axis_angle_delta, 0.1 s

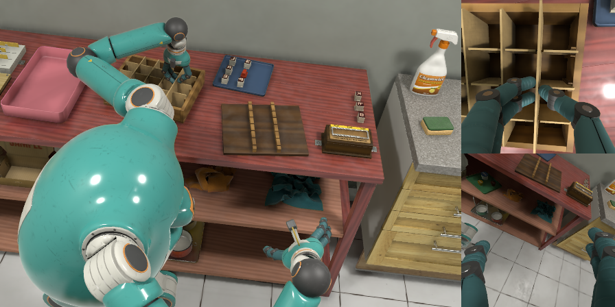R 439 -54 1027, -2 80 -60, 86 32 40, 126, tips 0 -75 146, 12 74 147, -12 74 147. L 41 641 910, -3 21 -98, 98 -19 -7, 3, tips 0 9 145, 12 -11 147, -12 -11 147. Base. Camera 282 -751 1998, -2 70 -72, 99 9 7

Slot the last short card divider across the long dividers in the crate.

left position: -0.3 0.1 0.7; rotation: 0.05 -1.00 0.00 0.7; gripper: 2.9; thumb: 0.0 1.7 0.0; index: 0.0 -1.6 0.0; middle: 0.0 -1.5 0.0
base: 0.0 0.0 0.0
